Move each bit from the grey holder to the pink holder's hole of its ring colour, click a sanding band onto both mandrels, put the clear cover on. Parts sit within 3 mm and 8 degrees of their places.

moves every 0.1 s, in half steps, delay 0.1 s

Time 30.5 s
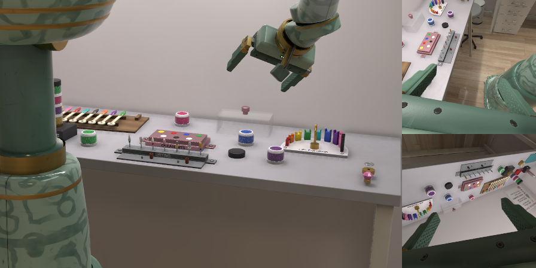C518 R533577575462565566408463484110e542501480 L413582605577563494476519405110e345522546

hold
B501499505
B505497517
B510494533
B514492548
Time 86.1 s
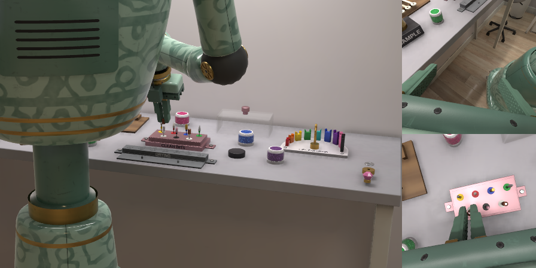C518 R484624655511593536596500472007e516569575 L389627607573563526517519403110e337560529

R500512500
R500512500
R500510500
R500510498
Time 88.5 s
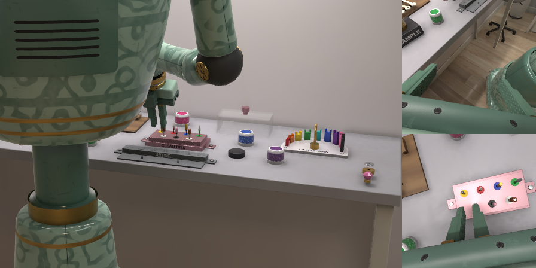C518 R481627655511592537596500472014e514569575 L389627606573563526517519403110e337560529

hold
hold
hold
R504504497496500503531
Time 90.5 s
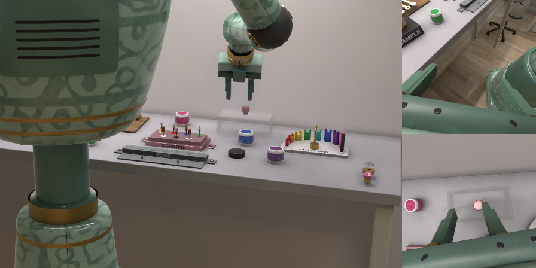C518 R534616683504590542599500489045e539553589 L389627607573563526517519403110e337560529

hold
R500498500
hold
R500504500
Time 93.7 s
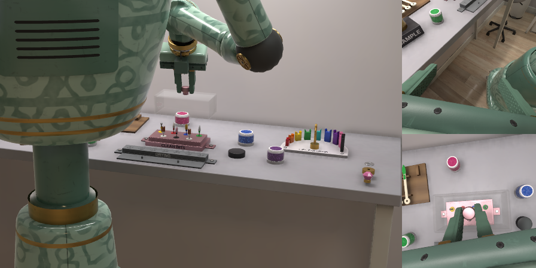C518 R496606658506590543599500486021e533562576 L389627607573563526517519403110e337560529

R489542491
R497544496
R500538498
R500528500
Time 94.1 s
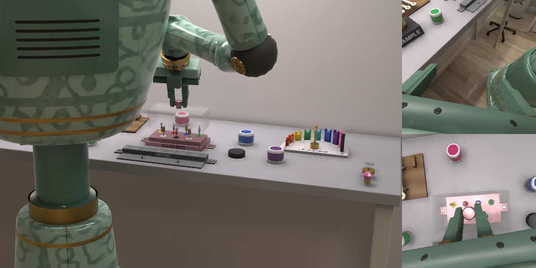C518 R493615657506590542599501486021e530564574 L389627607573563526517519403110e337560529

R500514500
hold
hold
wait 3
R500500500
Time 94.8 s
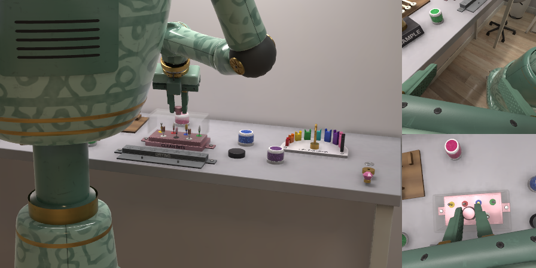C518 R493618657505590542599501486021e530565574 L389627607573563526517519403110e337560529

R500504498502500500500
R500508498
R500510498
R500510500
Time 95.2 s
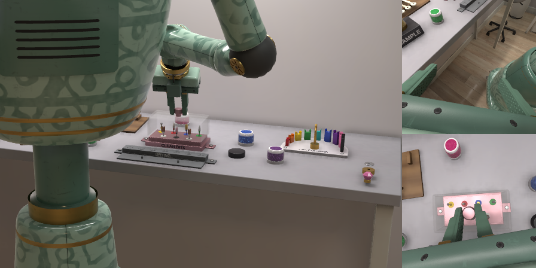C518 R493620656506590543599501486021e530565573 L389627607573563526517519403110e337560529

R500510500
R500510500
R500510500
R500506500
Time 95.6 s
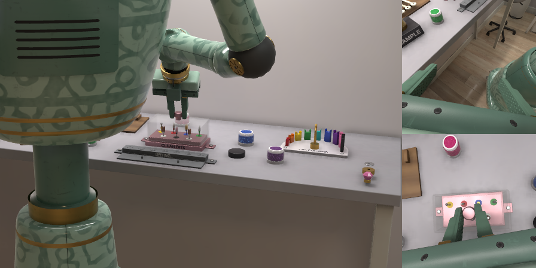C518 R493622657506590543599501486021e529565573 L389627607573563526517519403110e337560529

hold
hold
R500502498500500500524
hold
R500500500
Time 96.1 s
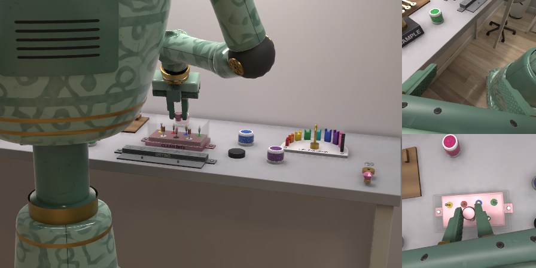C518 R493622656506590543599501486045e529565573 L389627607573563526517519403110e337560529

hold
R500490498
R499476494
R500458486
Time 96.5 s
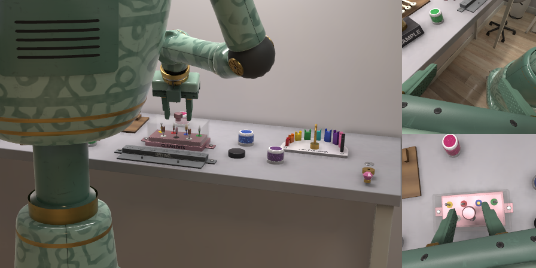C518 R493621656506590543599501486045e530565573 L389627607573563526517519403110e337560529

R499444474e514496486
R496438456e517498478
R492444443e514502466
R491452435e509504458
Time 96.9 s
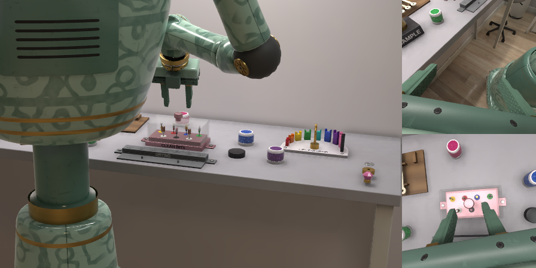C518 R492611651505590543599501486045e532564570 L389627607573563526517519403110e337560529

R491458437e505502459
R494466442e503502463
R494474452e500502470
R496482468e497502480
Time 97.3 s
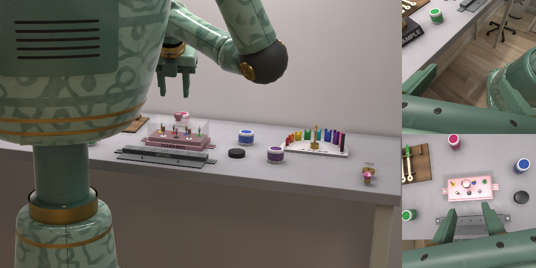C518 R490602637505590543599501486045e534565559 L389627607573563526517519403110e337560529

Re497500492
hold
R500500500
hold
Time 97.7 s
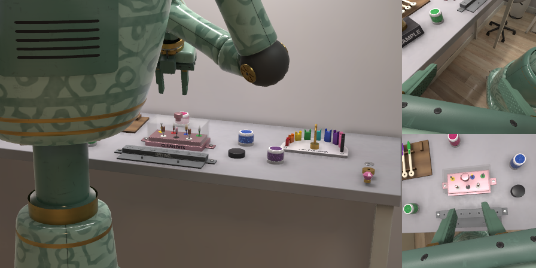C518 R490600634505590543599501486045e534565558 L389627607573563526517519403110e337560529

hold
hold
hold
hold
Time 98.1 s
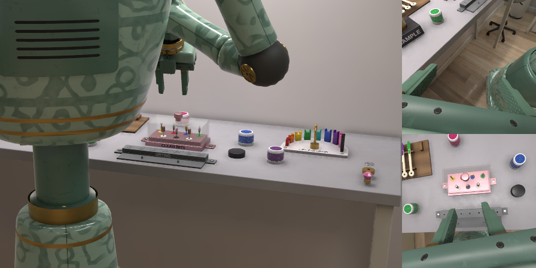C518 R490600634505590543599501486045e534565558 L389627607573563526517519403110e337560529

hold
hold
hold
hold
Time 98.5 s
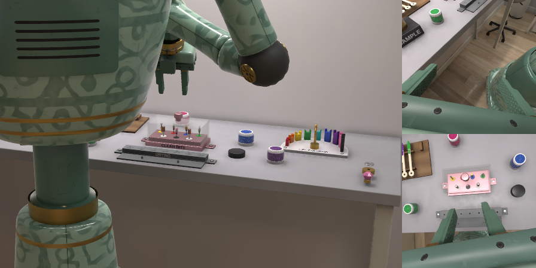C518 R490600634505590543599501486045e534565558 L389627607573563526517519403110e337560529

done
